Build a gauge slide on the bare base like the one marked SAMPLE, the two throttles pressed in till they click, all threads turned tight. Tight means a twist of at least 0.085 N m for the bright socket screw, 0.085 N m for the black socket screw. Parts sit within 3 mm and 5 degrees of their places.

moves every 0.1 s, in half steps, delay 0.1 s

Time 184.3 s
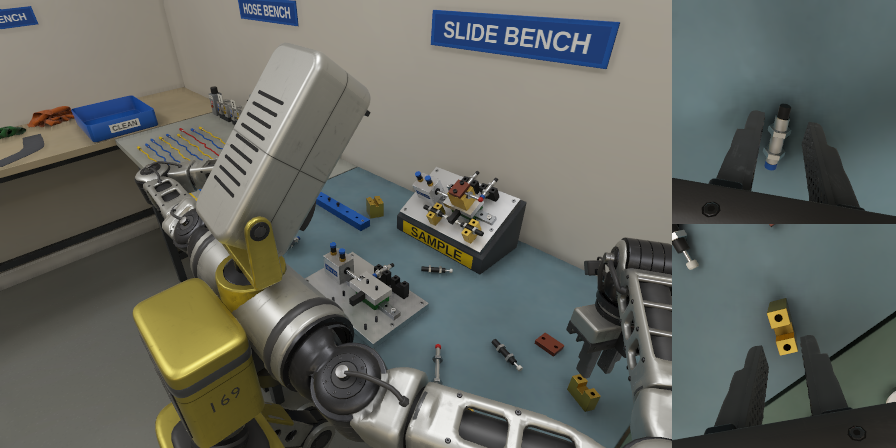C534 R594649355499600500598501519035e564605290 L457662469500600500419500558031e385615472

L498526499
L500514500
hold
hold
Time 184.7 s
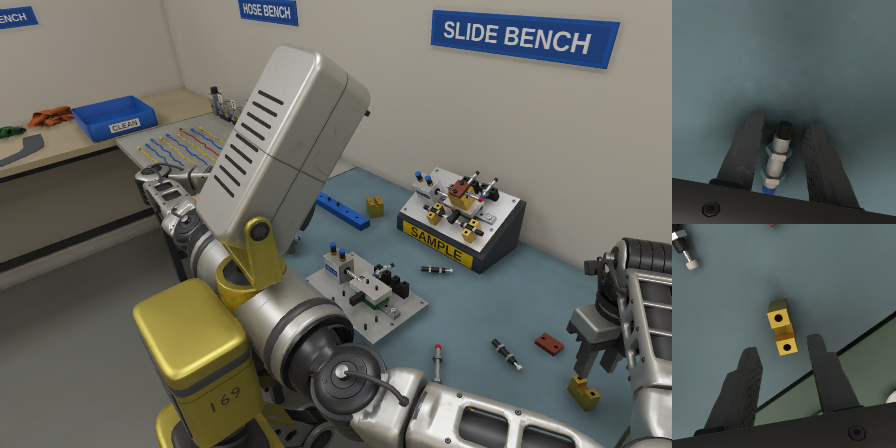C534 R594649355499600500598501519035e564605290 L457667469500600500419500558031e385615472

hold
L500500500500500500470
hold
hold
hold
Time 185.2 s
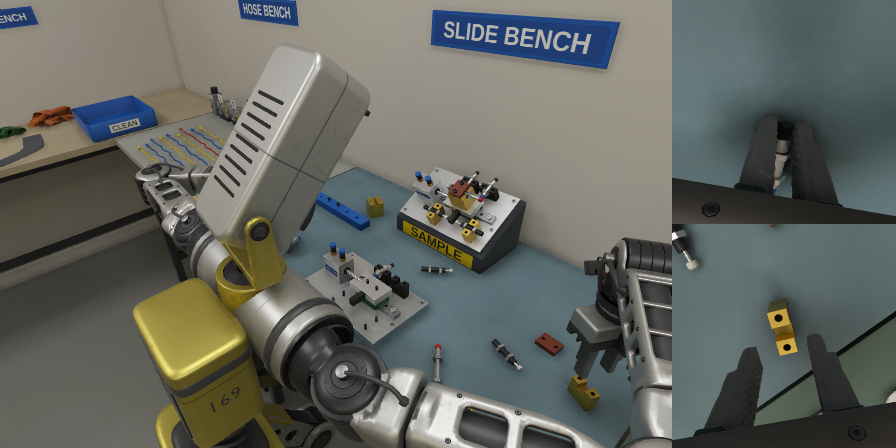C534 R594649355499600500598501519035e564605290 L457667469500600500419500558011e385615472

L501484498
L501454498500502500500
L513422492501516498500
L532402483500540500500
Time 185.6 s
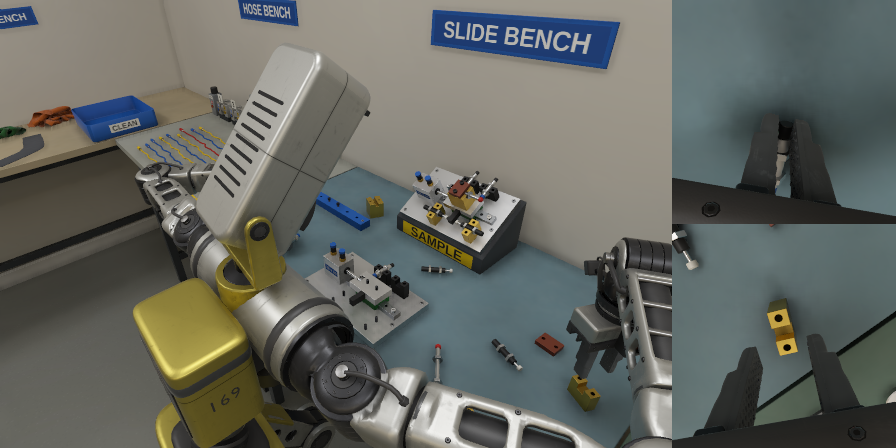C534 R594649355499600500598501519035e564605290 L457663469500600500419500559011e385615472

L550408472500566500500e564432534
L564430462500584500500
L570456457500594500500
L575476453499598502500
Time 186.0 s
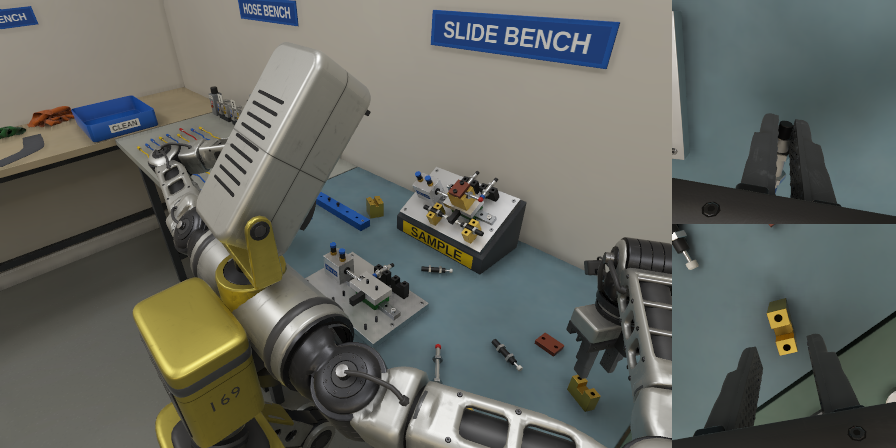C534 R594649355499600500598501519035e564605290 L466645463500600501451500587011e397602478

R500500500 L577486454500600500500
L574490455498600499500e589454510
L574490455498600499500e588460504
L574492455498598499500e592470499
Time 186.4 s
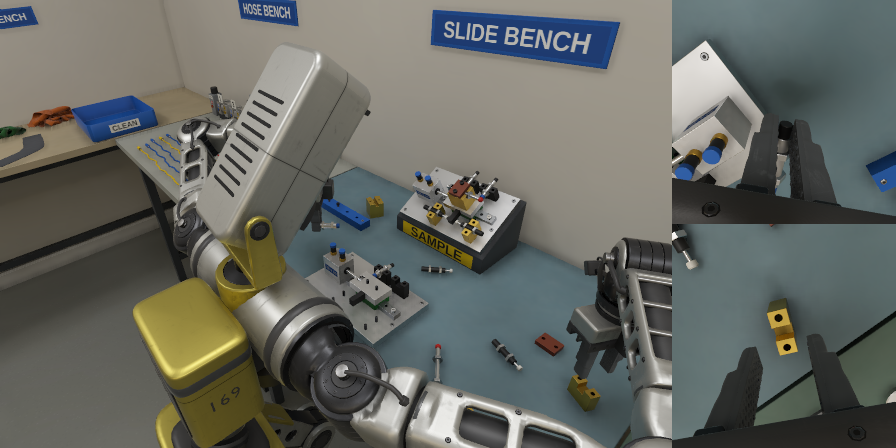C534 R594649355499600500598501519035e564605290 L482641453499600500522500598011e417590482

L576492456500598497500e591480496
L574492455500600497500e593484490
L574490455500600500500e593490487
L574490455500600500500e590496483
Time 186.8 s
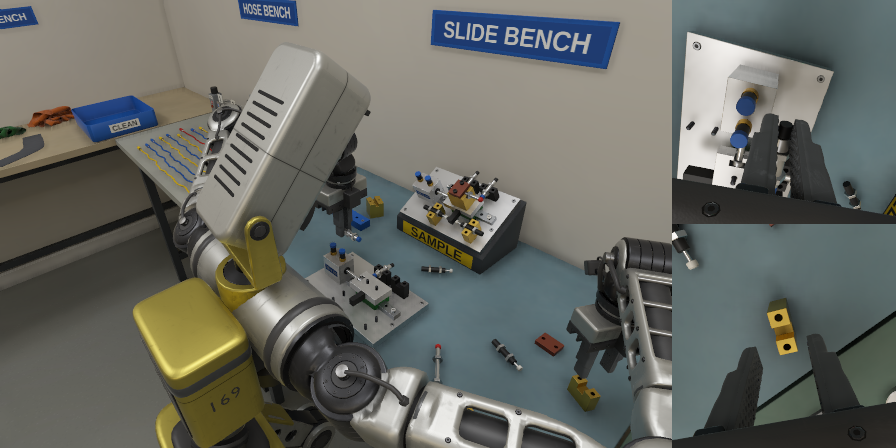C534 R594649355499600500598500519035e564605290 L498639444500600500581500558011e436585481

L575492457498600499500e587500478
L573494456498600499500
L574500455501598498500
L574510455501598498500
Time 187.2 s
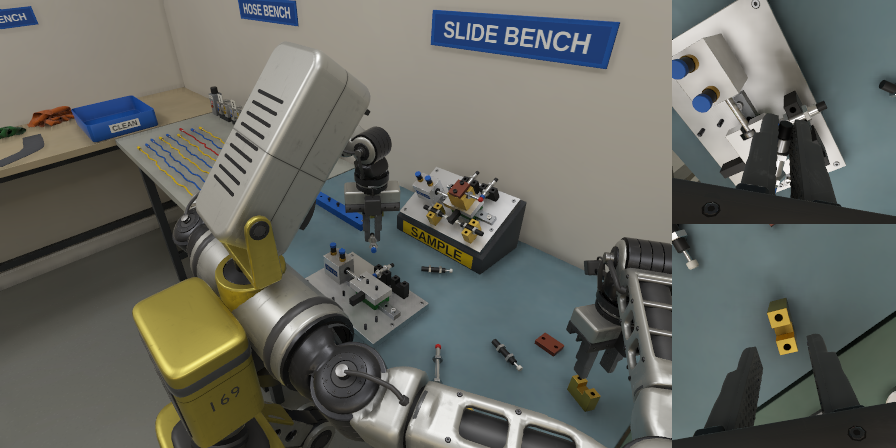C534 R593649355499600500598500519035e564604290 L514637434500600500599500489011e455585477

L568532460500592500500
L556556466500578500500e560534474
L539566476498554499500e540534485
L518560488498526499500
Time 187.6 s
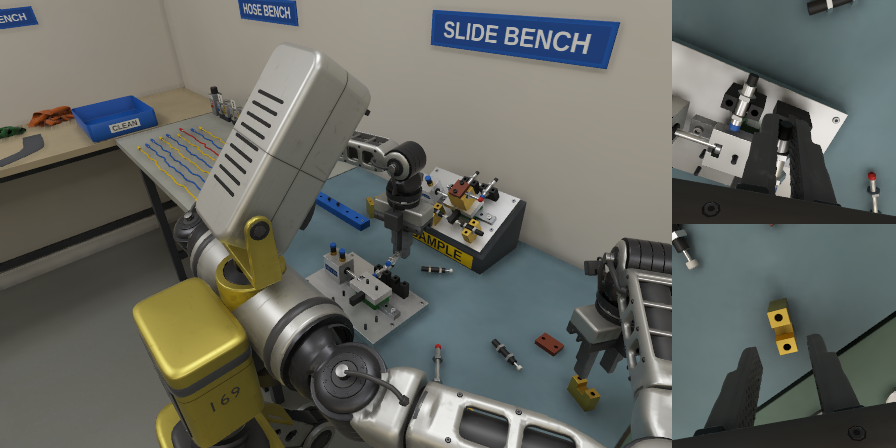C534 R594649355499600500598501519035e564605290 L528644425499600500572501430011e472591470

L504542498
L500520500501502498500
L500504500
L500500500500500500500
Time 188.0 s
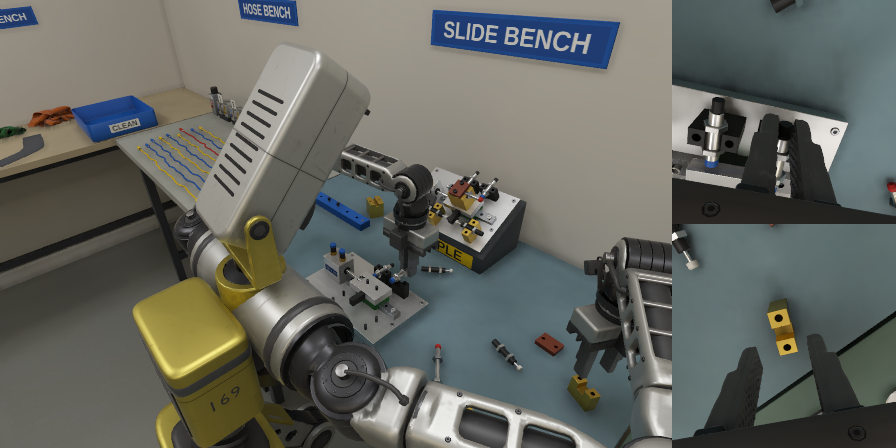C534 R594649355499600500598501519035e564605290 L530653424500600500563500422011e475595470

hold
hold
L498504499
L498508499
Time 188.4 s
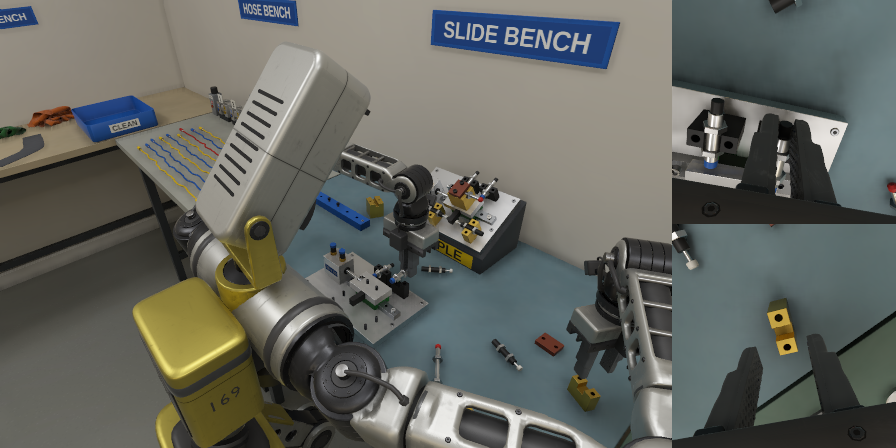C534 R594649355499600500598501519035e564605290 L530653424500600500563500422011e475595470

L500512500
L500508500
L500504500
hold
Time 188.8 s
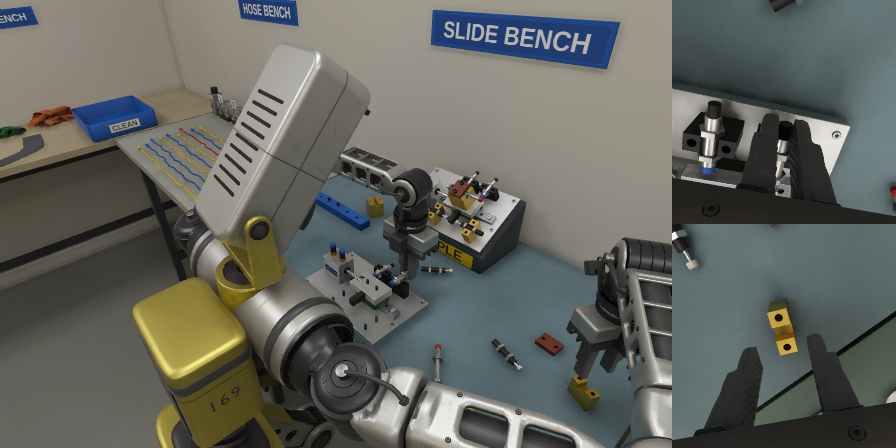C534 R594649355499600500598501519035e564605290 L530655424500600500563500422011e475596470

hold
hold
L499506502497500498500
L497512500495500497500
L499514502495498497500
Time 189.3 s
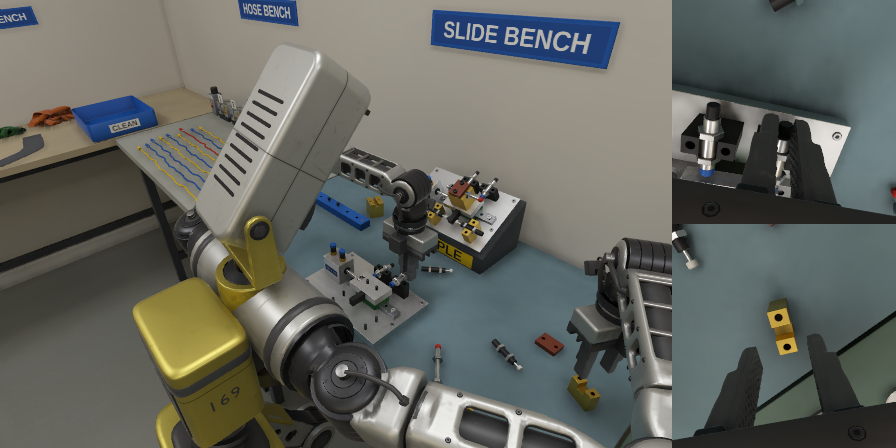C534 R594649355499600500598501519035e564605290 L530656424501600499563498422011e474597470

L500512500
L500508500500500500500
hold
hold
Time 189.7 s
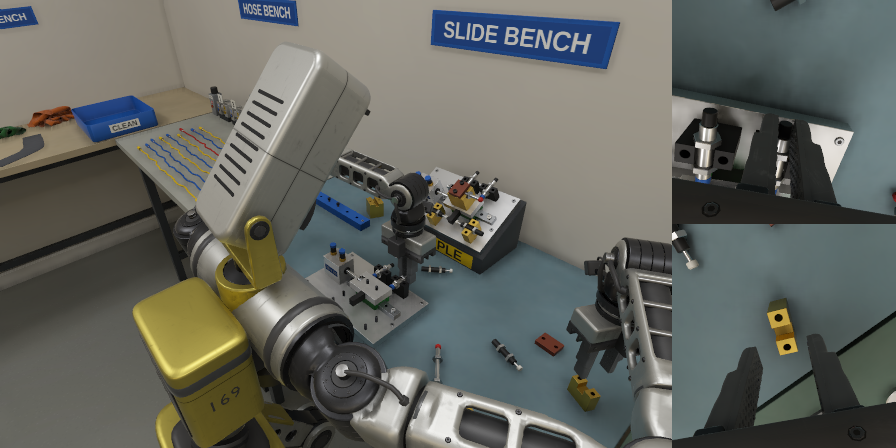C534 R594649355499600500598501519035e564605290 L530658424502600497563497423011e473598471

L500498500500500500511
hold
hold
hold
R500504500 L500496500
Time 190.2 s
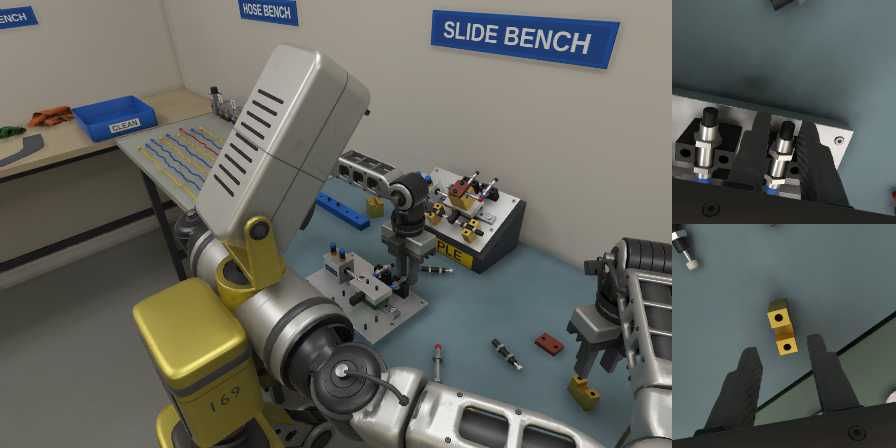C534 R594649355499600500598501519035e564605290 L530658424502600497563497423022e473598471

R500526500500496500500 L500476500
R500546500 L502454501500498500500
R500536497500496500500 L500448507500484500500
R498514499 L500452514500466500500
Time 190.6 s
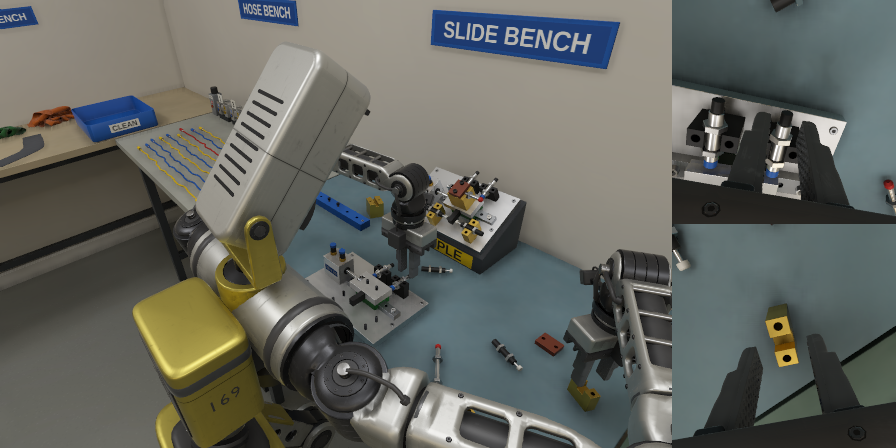C534 R593655355499600500598501521035e564606289 L530651424502600497565496424022e473596471

L497466528502440501500
L500480537502418501500e479476505
L500494542500406503500e479478505
L500500542499404502500
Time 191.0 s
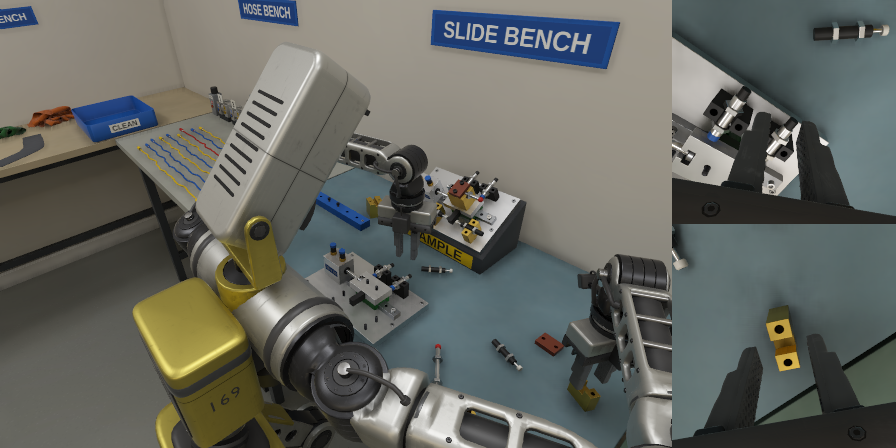C534 R593656355499600500598501522035e564607289 L530645430502600499593497462022e470591471

L498504540500404500500
L498506540502404501500
L498506540500402503500
L500508542499402502500
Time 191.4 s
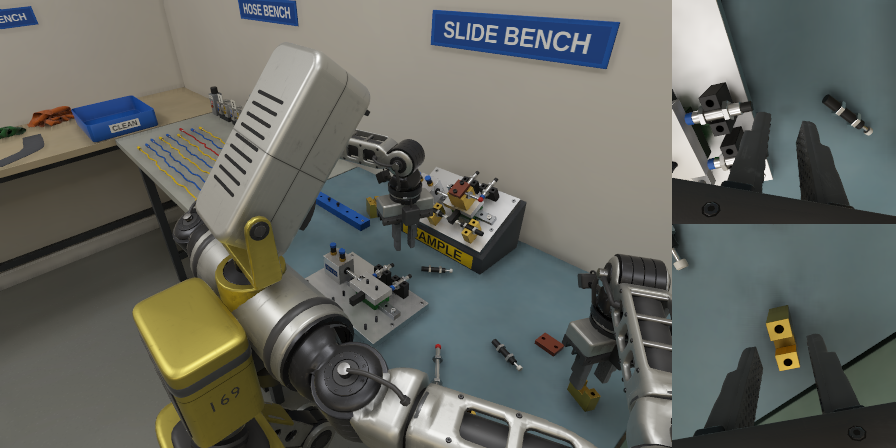C534 R593655355499600501598500522035e564607289 L530646439501600501595498532022e466589473

L500508542500404500500e484490506
L497506542500404500500e485488504
L498506540500406500500e485492504
L499506536499412502500e488496503
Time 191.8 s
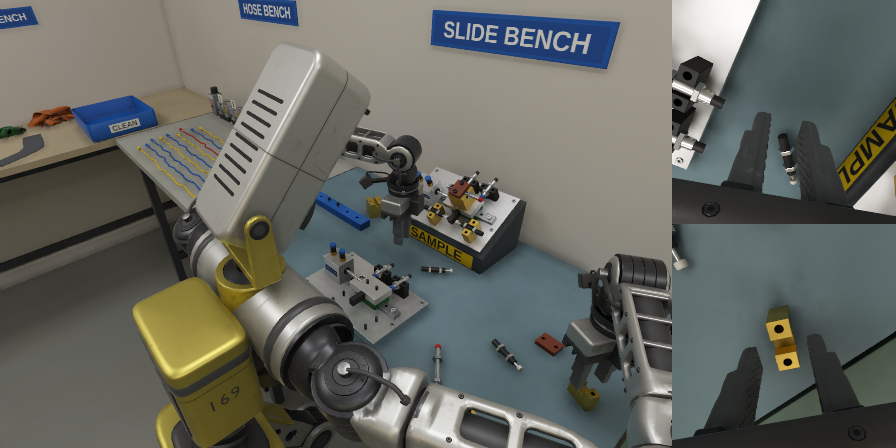C534 R593655355499600501598500522035e564606289 L530647448500600501551499586022e463587474

L500506527499436502500e493498503
L500506517500460500500e496498502
L500506507500482500500
hold
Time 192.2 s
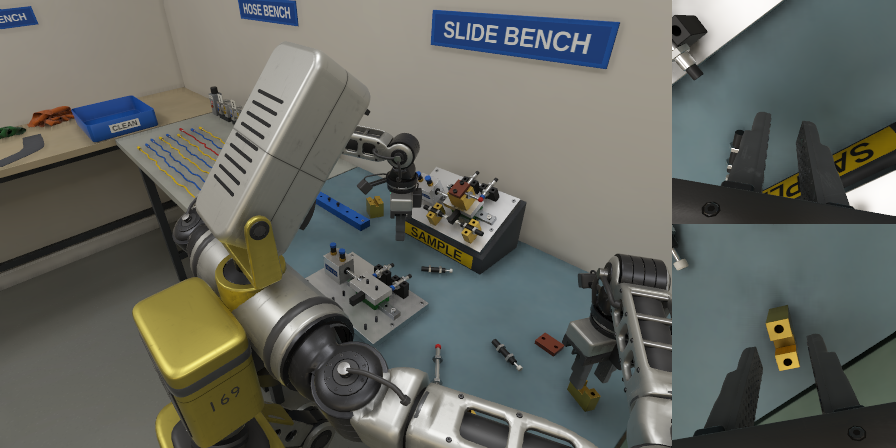C534 R593655355499600501598500522035e564606289 L529649453500600500512500599022e461587475

hold
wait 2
R500520500 L501500498500500500509
R501538498
R500542497 L500500500
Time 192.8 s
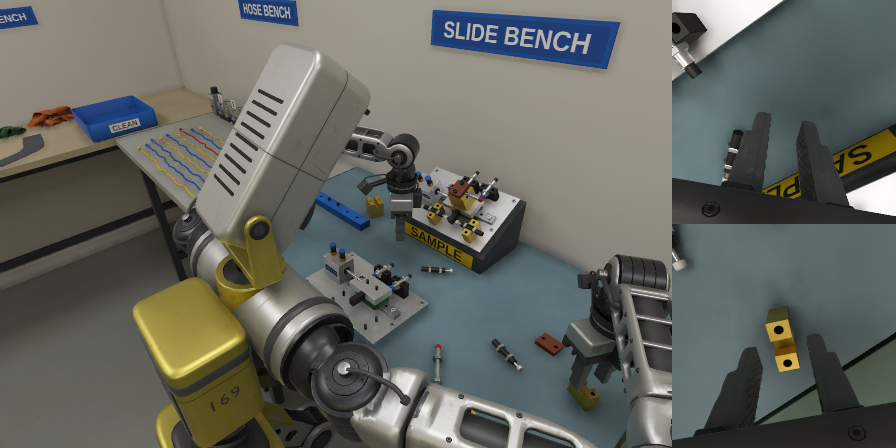C534 R593657355500600501598500522035e564607289 L529649453500600500511500599022e461587475

R500534500
R499520502
hold
hold
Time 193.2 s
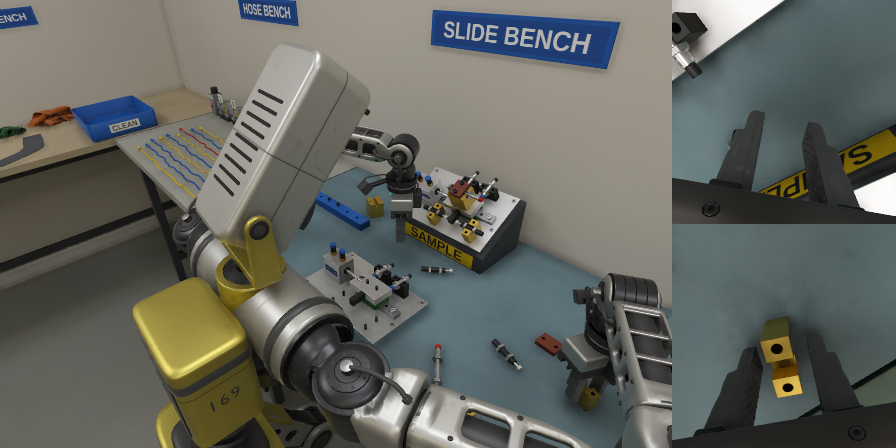C534 R593664354499600500598501521035e564609289 L529649453500600500511500599031e461587475

hold
R500500500500500500464
hold
hold
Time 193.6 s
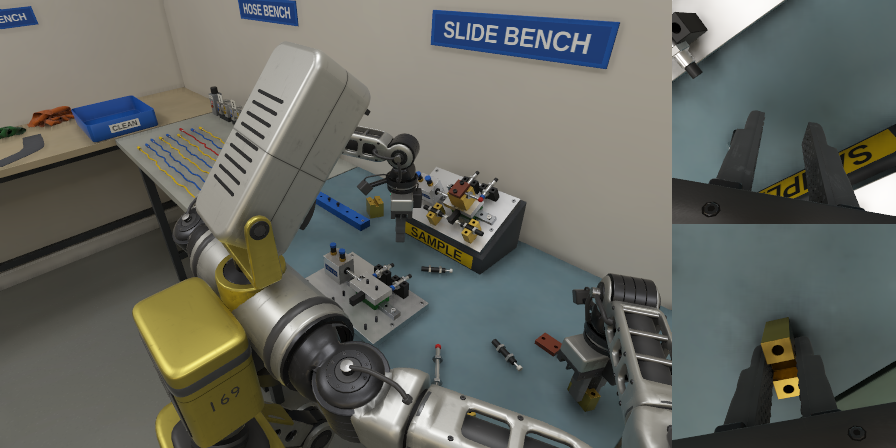C534 R593664354499600500598500522017e564609289 L529649453500600500511500599031e461587475

hold
R497488500500498500500
R495468504500496500500
R476452517500486500500
R443448535500468500500e505478513
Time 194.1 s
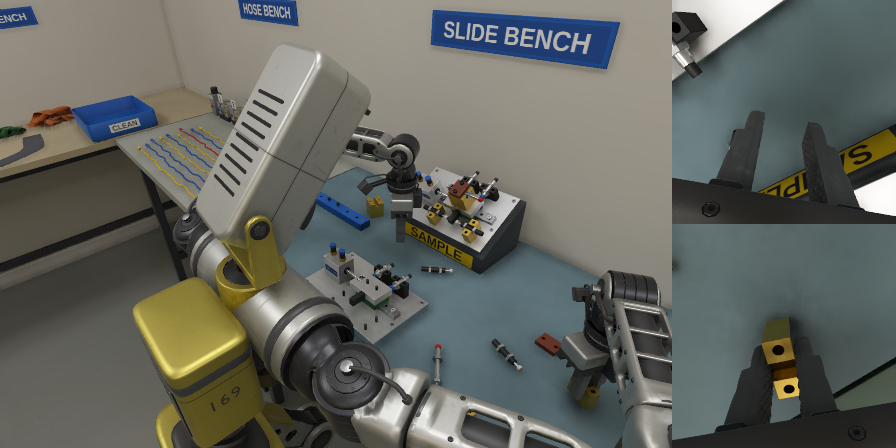C534 R593661355499600500597501523018e564608289 L530649453499600500511500599031e461587475

R415456550500452500500e510478524
R401466560500444500500e514478535
R397476564500440500500e520480548
R394480567500438500500e521478560
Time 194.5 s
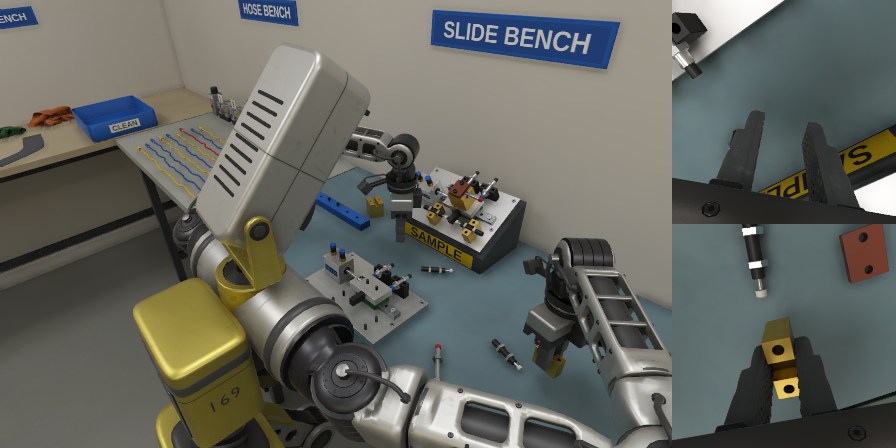C534 R577652364500600500586500551018e566604293 L529649453499600500511500599031e461587475

R392484565500438500500e520474571
R392484565502440501500e518474582
R394484567500440503500e514472594
R394486567499440502500e510472603
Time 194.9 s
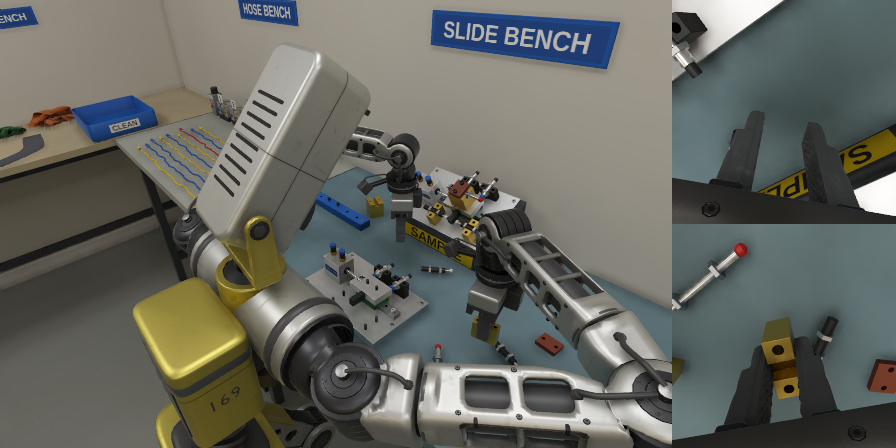C534 R555649378500600500555500584018e570599308 L529649453499600500511500599031e461587475

R394486567500438500500e501474612
R392484565502438501500e490472613
R393484564502440501500
R394484567502440501500
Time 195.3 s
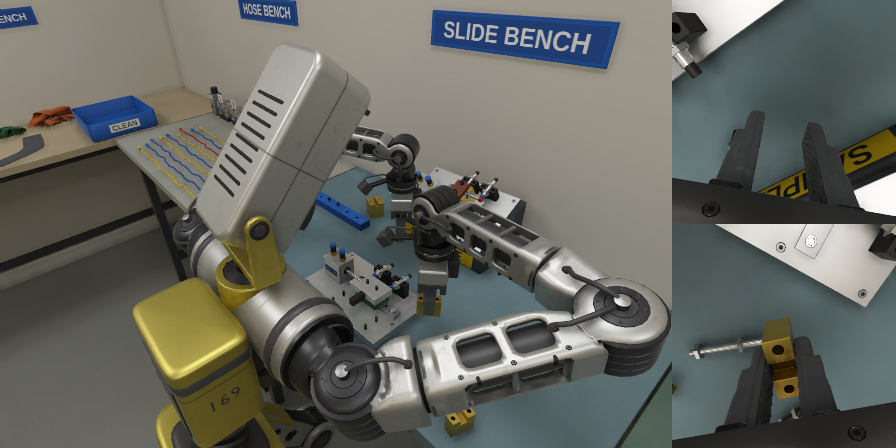C534 R532646392500600499512501599018e570593332 L529649453499600500511500599031e461587475

R394486567499440502500
R394490567499440502500
R395496565502440501500
R399506563502442501500e435500598
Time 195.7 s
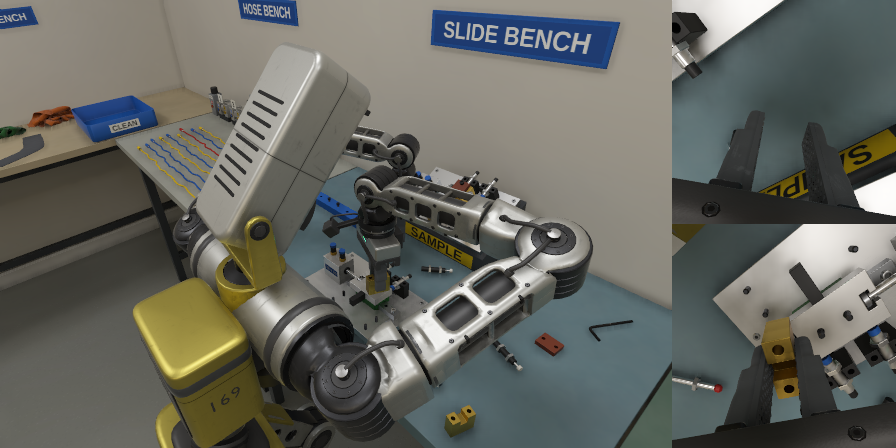C534 R509643406500600499468501595018e562590358 L529649453499600500511500599031e461587475

R420522551502454501500
R452538532502472501500
R480548515502486501500
R495550504
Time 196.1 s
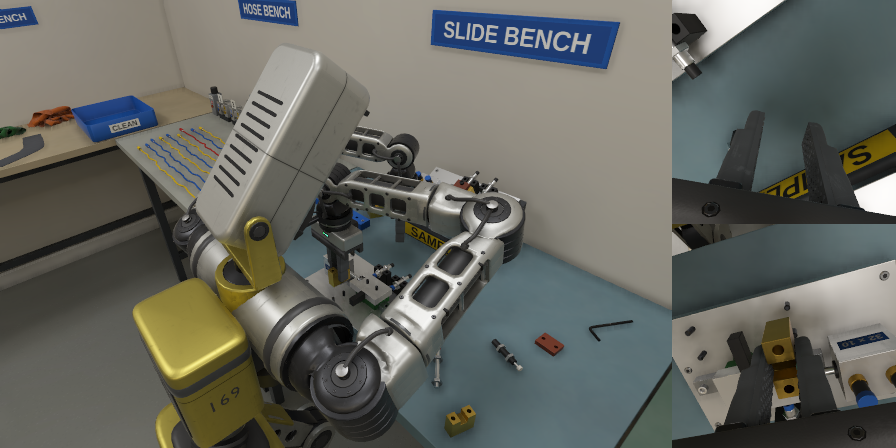C534 R492647417500600499439501579018e551592375 L529649453500600500511500599031e461587475

R500538500
R503518500
hold
hold
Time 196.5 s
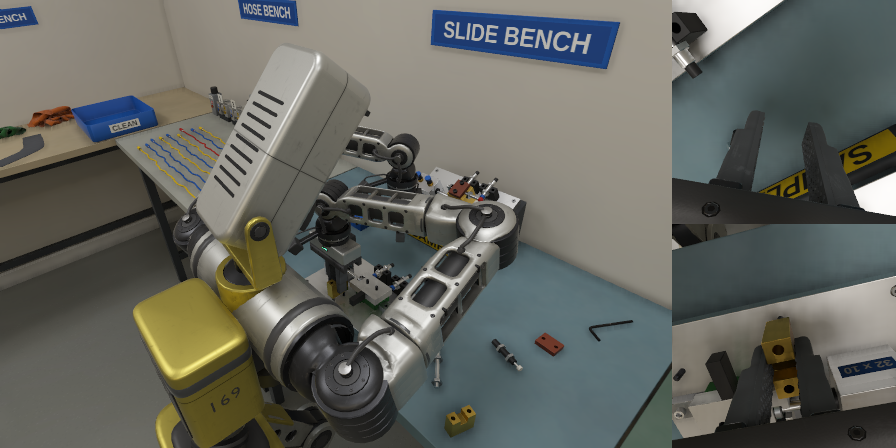C534 R492655417500600500437500578018e551596376 L529649453500600500511500599031e461587475

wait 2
R499502502
R499506502
R499512502
R500516500
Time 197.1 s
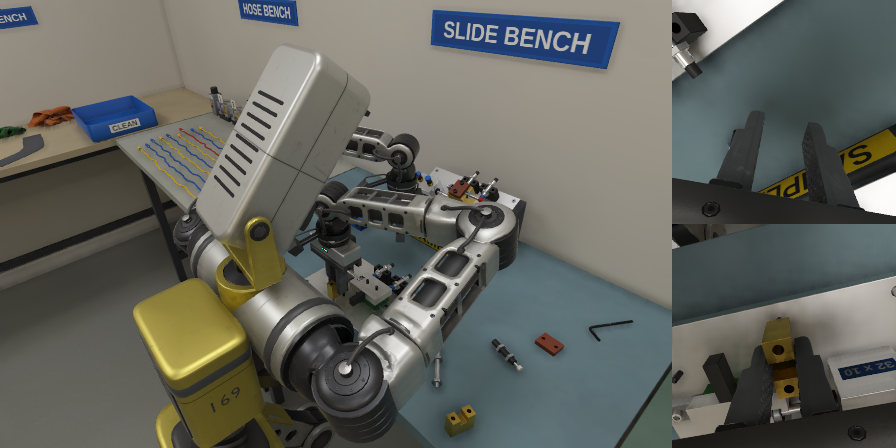C534 R492656417500600500437500578018e551596376 L529649453500600500511500599031e461587475

R501520498
R500518500
R500510500
hold
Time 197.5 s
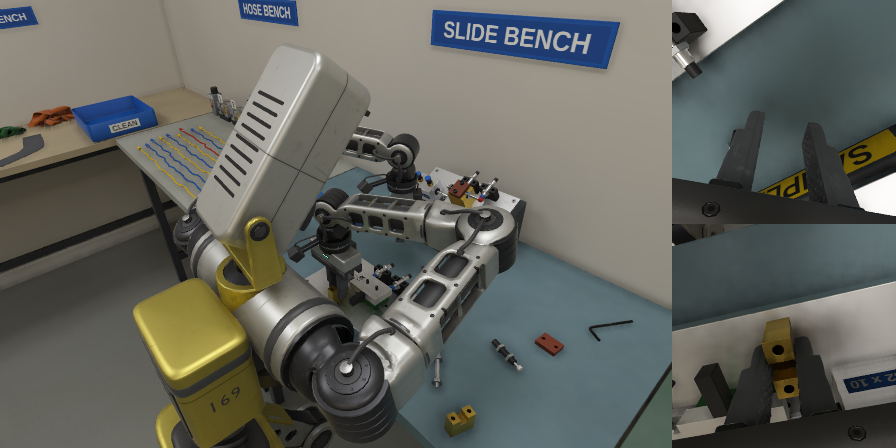C534 R492660417500600500437500578018e551598377 L529649453500600500511500599031e461587475

hold
R500502500500500500518
hold
hold
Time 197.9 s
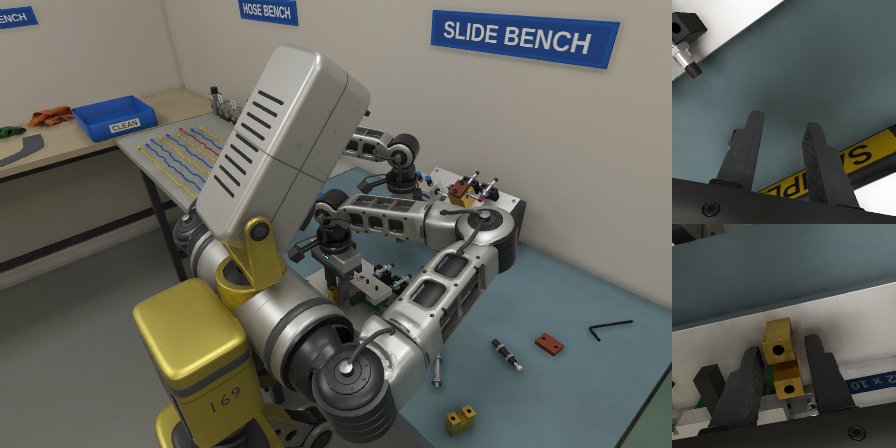C534 R492660417500600500437500578036e551598377 L529649453500600500511500599031e461587475

hold
R500484500
R500458500
R503442495500502500500
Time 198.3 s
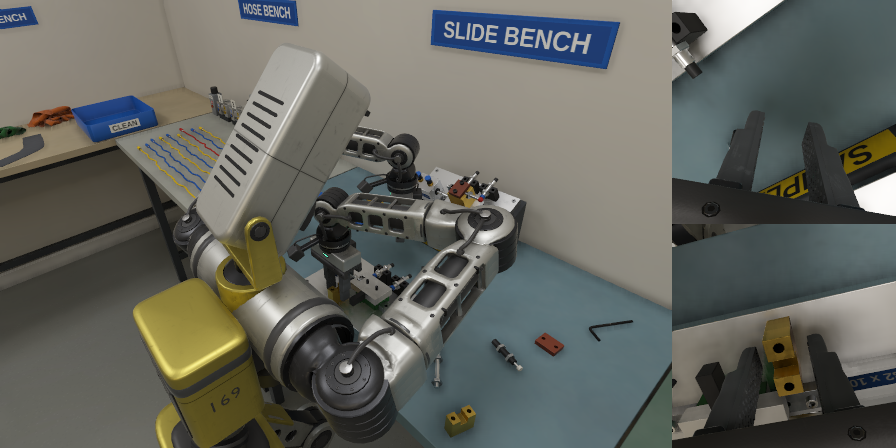C534 R492658417500600500437500578036e551598377 L529649453500600500511500599031e461587475

R512440484
R527450458498504503500
R550464427495508507500
R567480403494512508500e570500398
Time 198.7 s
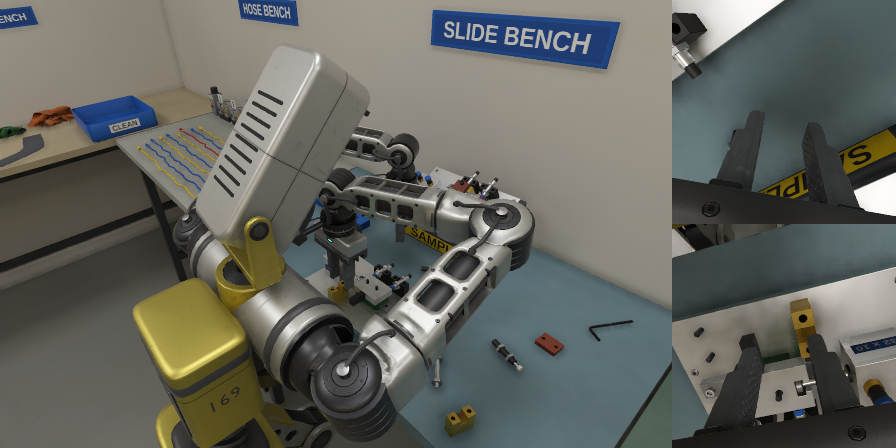C534 R496647411498600499439500579036e554592372 L529649453500600500511500599031e461587475

R572490392493512510500e569506380
R572498389491512509500
R572504389491514509500
R575506389493514510500
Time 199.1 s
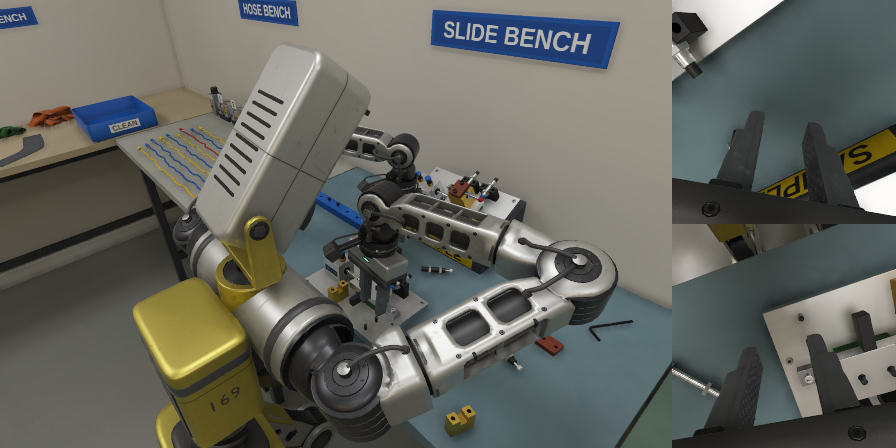C534 R511645389491600495446500584036e568594347 L529649453500600500511500599031e461587475

R575504389493512510500
R573506387493512510500e493536331
R572510389493512510500e472538330
R572516392493512510500e451538337
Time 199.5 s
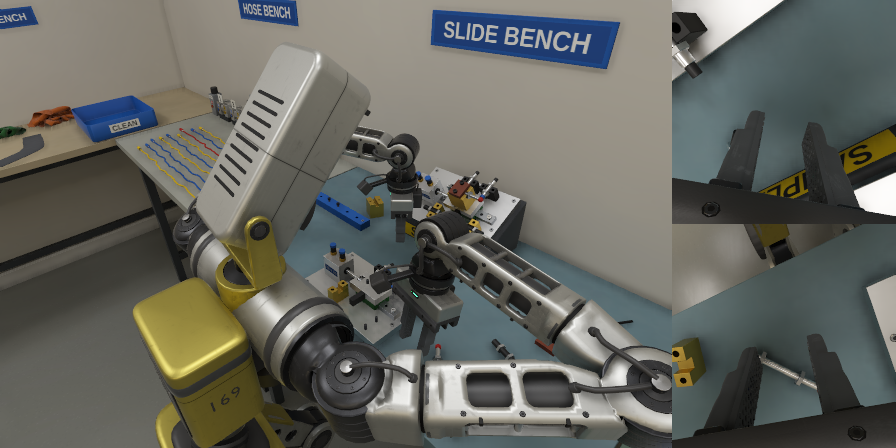C534 R526646365483598493455499589036e572602313 L529649453500600500511500599031e461587475

R570524395493512510500
R556534415494510508500
R536542447495506504500
R517536476
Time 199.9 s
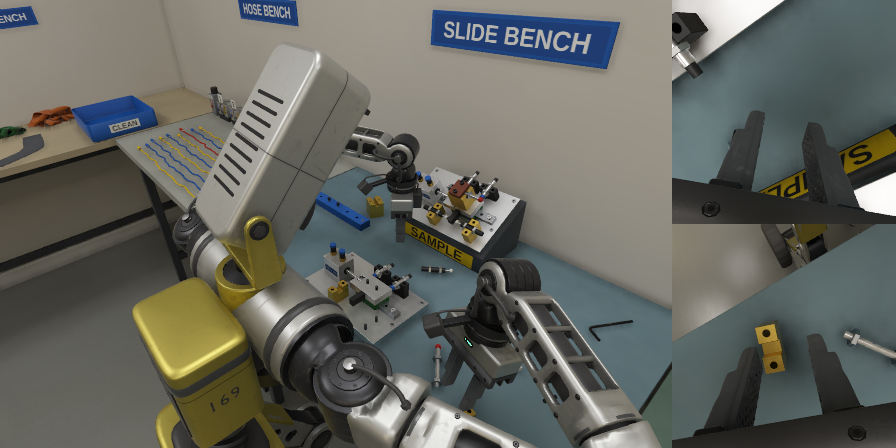C534 R538651346476597491462499593036e559610282 L529649453500600500511500599031e461587475

R506518492
hold
hold
R502520501
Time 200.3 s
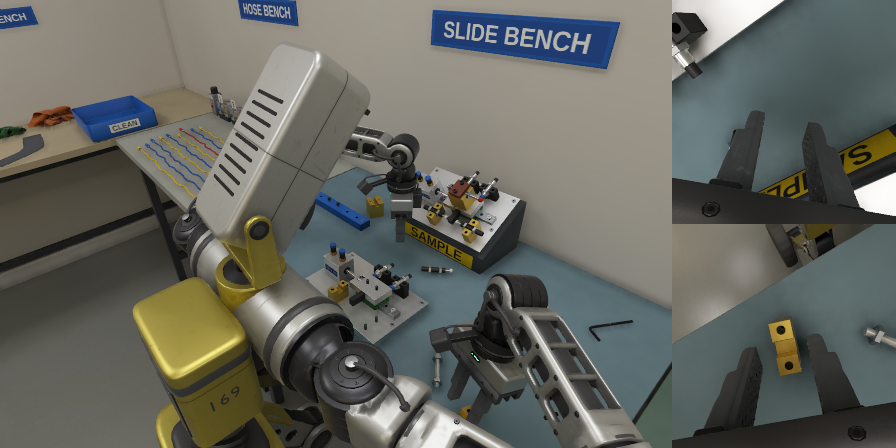C534 R540655344476597490462500593036e557611278 L529649453500600500511500599031e461587475

R500538500
R498542499
R500534500
R500520500
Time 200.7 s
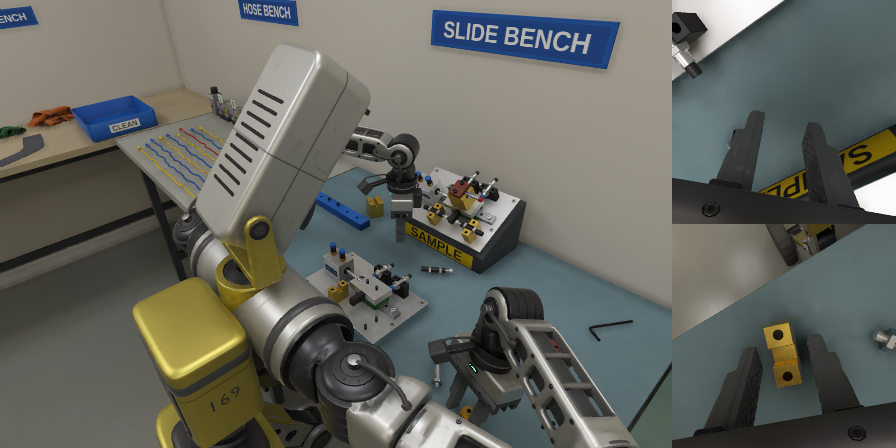C534 R540662344476597490462501593036e556613278 L529649453500600500511500599031e461587475

hold
hold
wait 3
R503500500
hold
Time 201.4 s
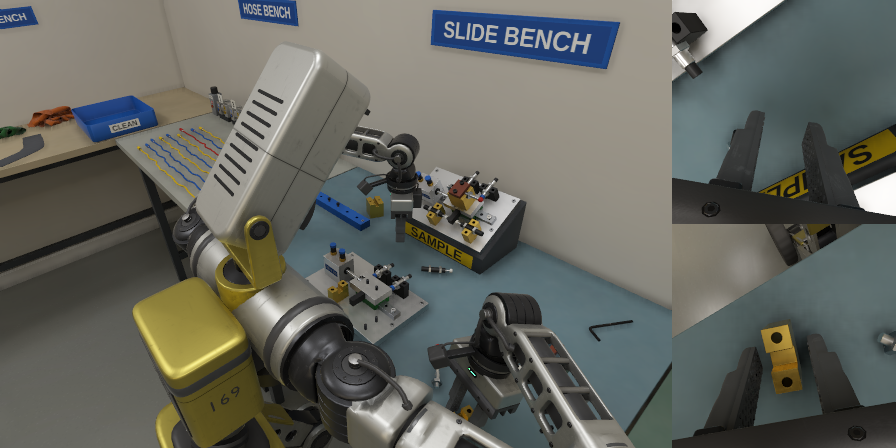C534 R540663344476597490462501593036e556613278 L529649453500600500511500599031e461587475

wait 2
R498500499500502500464
hold
R500500500
hold
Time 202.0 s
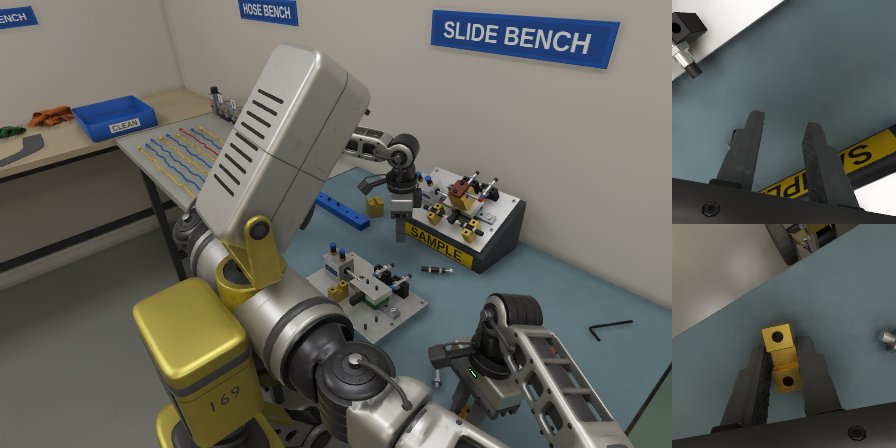C534 R540663344476597490463500593017e556613277 L529649453500600500511500599031e461587475

R499488502500498500500
R495466507
R486450527500496500500
R469444554500492500500
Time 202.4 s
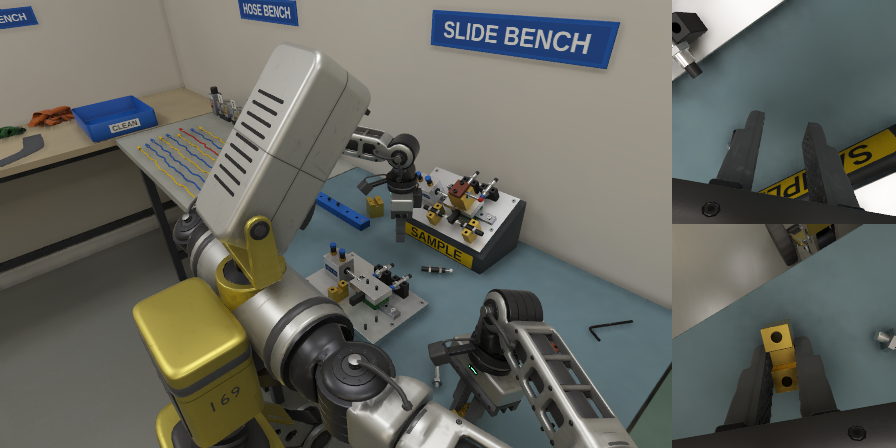C534 R540660344476597490462500593018e557613278 L530649453499600500511500599031e461587475

R454448578499488502500e564470607
R445456594500486503500
R442464599502484501500
R438470601502484501500
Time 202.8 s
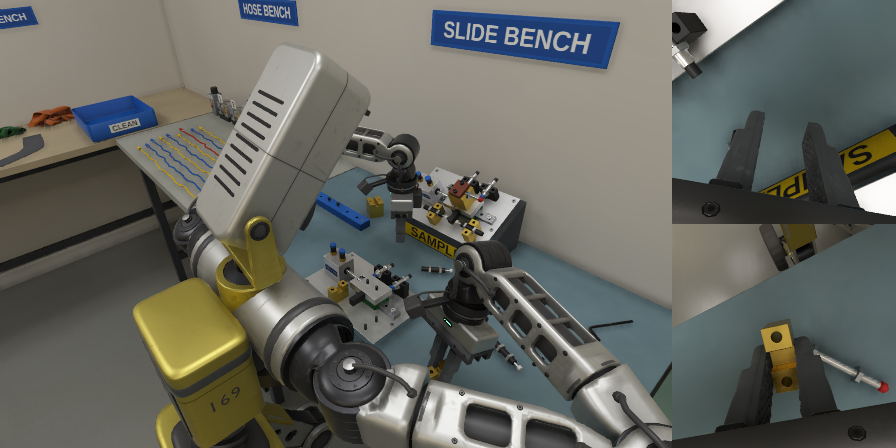C534 R531650359477597488455501589018e569607299 L529649453499600500511500599031e461587475

R437474602500484500500e514466653
R438478603500484500500e497464645
R441486600502484501500
R444498595502484501500
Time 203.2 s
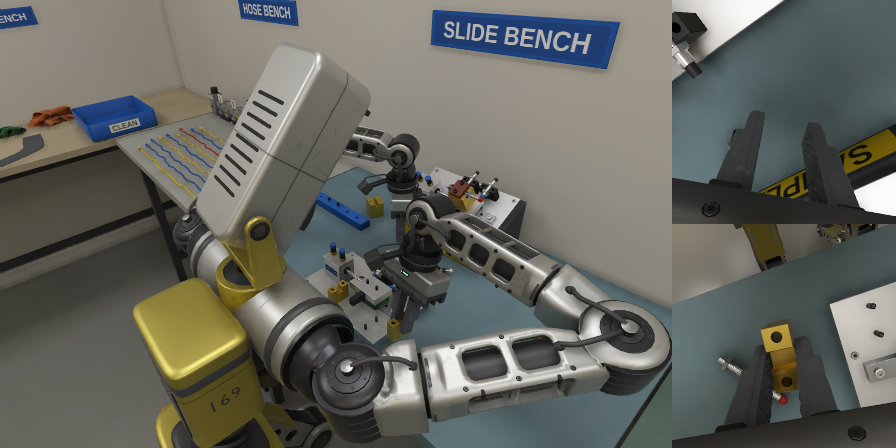C534 R518644381479597485445501583018e572600331 L529649453499600500511500599031e461587475

R455514576502488501500
R474534547502494501500
R489546522
R498550506
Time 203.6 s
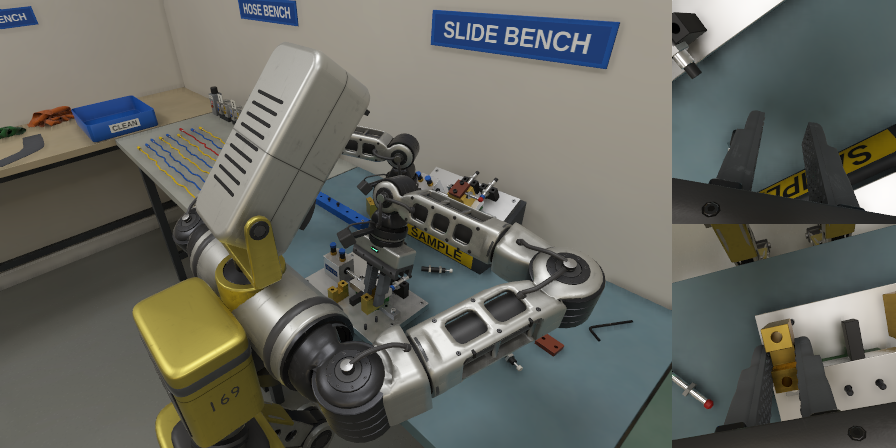C534 R509647396480596483438501578018e568600352 L529649453500600500511500599031e461587475

R500538503
R502518501
hold
hold
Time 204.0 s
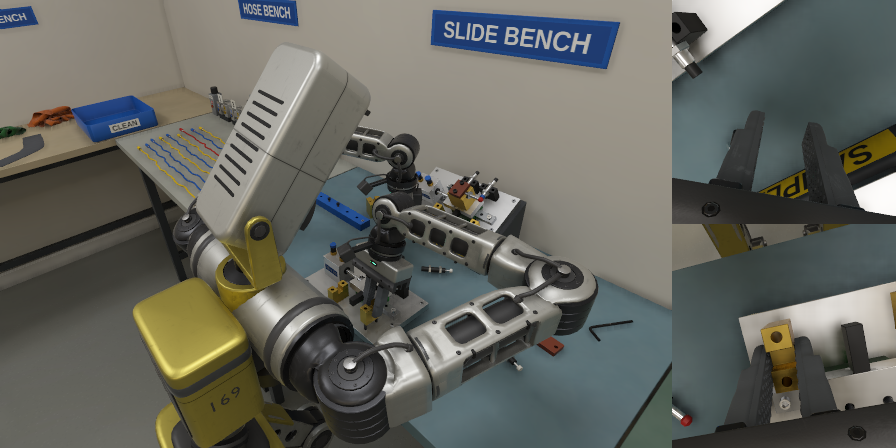C534 R508654397480596483438500578018e568605353 L529649453500600500511500599031e461587475

R500504497500498500500
R498508496
R498514499
R500518500
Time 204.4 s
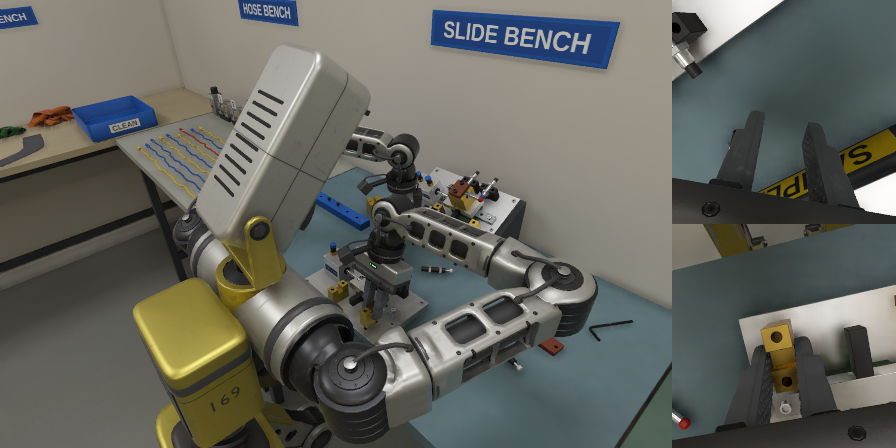C534 R508656397480597483437500578018e568605353 L529649453500600500511500599031e461587475

R500518500
R500516500
R500510500
hold
